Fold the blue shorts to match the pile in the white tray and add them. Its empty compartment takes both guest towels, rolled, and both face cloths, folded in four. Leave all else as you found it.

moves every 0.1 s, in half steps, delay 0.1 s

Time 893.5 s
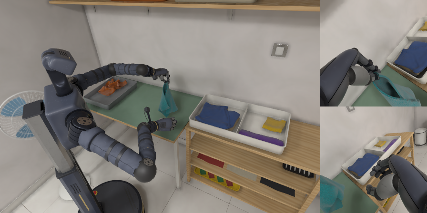C537 R491709491516550585599494485025t515528623i521567624m504570625r487570622l472573609e467677376 L494676549527594521421534449000t515460626i524450626m506449626r490457556l478459551e400658576

R472510546516520500500e484584565 L499506497491502518500
R474510547515520498500e477584570 L499506497491502518500
R474510547515520498500e468582572 L499504497491502518500
R474510547516520500500e460578570 L498506499491502518500
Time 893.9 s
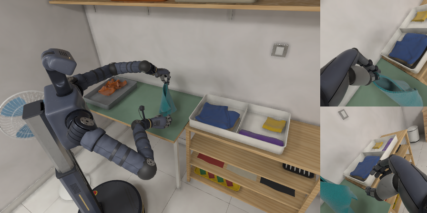C537 R485711503531538587595496468032t515524624i521570625m504570625r487570622l472573609e463699394 L493678548512598514416517448000t515460626i524450626m506449626r490457556l478459551e403656574

R477508538513516501500e463560557 L498504499493502515500
R485506526509512501500e472540539 L498504499497502510500
R493502512e484520519
L501500498499500502500
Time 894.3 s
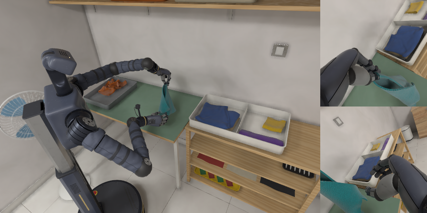C537 R482712510540531586591500458032t515524624i521570625m504570625r487570622l472573609e457708403 L493679548503599510414507449000t515460626i524450626m506449626r490457556l478459551e404655572

hold
hold
hold
hold
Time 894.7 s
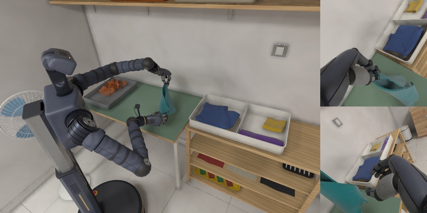C537 R482712510540531586591500458032t515524624i521570625m504570625r487570622l472573609e456708403 L493679548502600510414507449000t515460626i524450626m506449626r490457556l478459551e405655572

hold
hold
hold
hold
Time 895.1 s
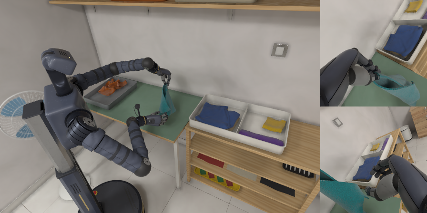C537 R482712510540531586591500458032t515524624i521570625m504570625r487570622l472573609e456708403 L493679548502600510414507449000t515460626i524450626m506449626r490457556l478459551e405655572

hold
hold
hold
hold
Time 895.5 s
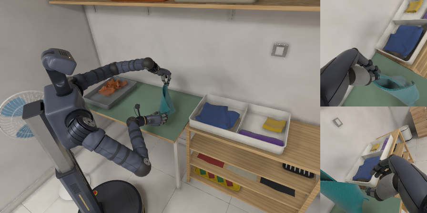C537 R482712510540531586591500458032t515524624i521570625m504570625r487570622l472573609e457708403 L493679548502600510414507449000t515460626i524450626m506449626r490457556l478459551e405655572

hold
hold
hold
hold
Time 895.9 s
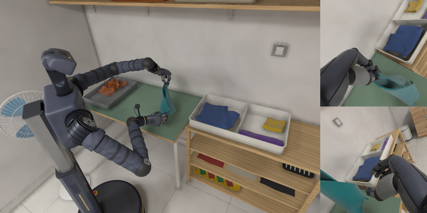C537 R482712510540531586591500458032t515524624i521570625m504570625r487570622l472573609e457708403 L493679548502600510414507449000t515460626i524450626m506449626r490457556l478459551e405655572

hold
hold
hold
hold
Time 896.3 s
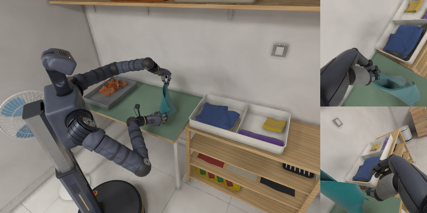C537 R482712510540531586591500458032t515524624i521570625m504570625r487570622l472573609e456708403 L493679548502600510414507449000t515460626i524450626m506449626r490457556l478459551e405655572

hold
hold
hold
hold
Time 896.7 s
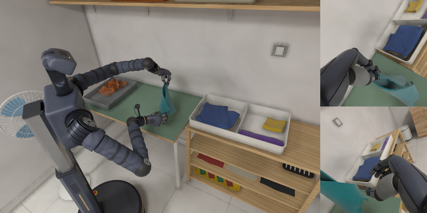C537 R482712510540531586591500458032t515524624i521570625m504570625r487570622l472573609e456708403 L493679548502600510414507449000t515460626i524450626m506449626r490457556l478459551e405655572

hold
hold
hold
hold
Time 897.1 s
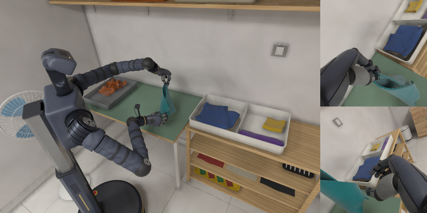C537 R482712510540531586591500458032t515524624i521570625m504570625r487570622l472573609e456708403 L493679548502600510414507449000t515460626i524450626m506449626r490457556l478459551e405655572

hold
hold
hold
hold
hold
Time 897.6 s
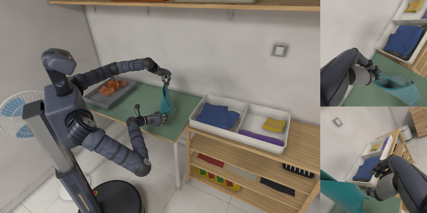C537 R482712510540531586591500458032t515524624i521570625m504570625r487570622l472573609e457708403 L493679548502600510414507449000t515460626i524450626m506449626r490457556l478459551e405655572

hold
hold
hold
hold
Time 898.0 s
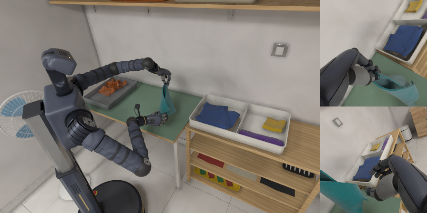C537 R482712510540531586591500458032t515524624i521570625m504570625r487570622l472573609e457708403 L493679548502600510414507449000t515460626i524450626m506449626r490457556l478459551e405655572

R495512504500504500500t500504500i500496500m500495500r500496500l500496500e481520508
R490526508500508500500t501509498i500496499m500498499e462538517
R487540513498512499500t500503500i500497500m500497500r500497500e450548528
R488548521497514501500t500507498i500496499m500498499e447546538
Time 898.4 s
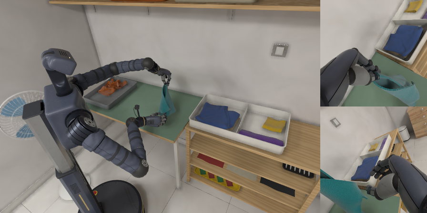C537 R481716511543531584589500454023t516529624i521566625m504567625r487567622l472569609e453712405 L493679548502600510414507449000t515460626i524450626m506449626r490457556l478459551e405655572

R487550525499516502500t501516495i500491498m500495499e450538545
R489546526499516502500t500501500i500499500m500500501e451534547
R491544527497516501500t500505499i500497499m500498500e448532548
R493542531497516501500t499489504i500506502m500501501
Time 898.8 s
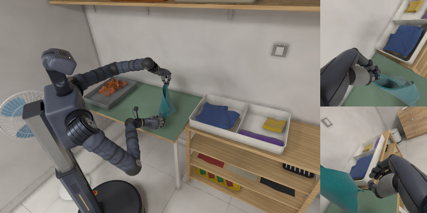C537 R479727516553533578583500444012t516537622i521561624m504565625r487566622l472569609e442721414 L493679548502600510414507449000t515460626i524450626m506449626r490457556l478459551e405655572

R497540536500514500500t499492502i500504501
R502536539500512500500
R504528533499510502500m500501500
R504516524499508502500
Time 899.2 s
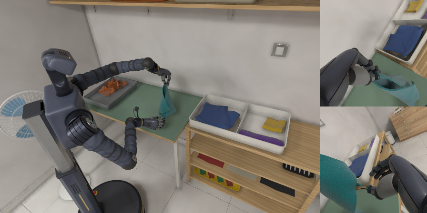C537 R479736525561534572576500435023t515528624i521565625m504565625r487566622l472569609e433724428 L493679548502600510414507449000t515459626i524450626m506449626r490457556l478459551e405655572

R502508513
hold
hold
hold
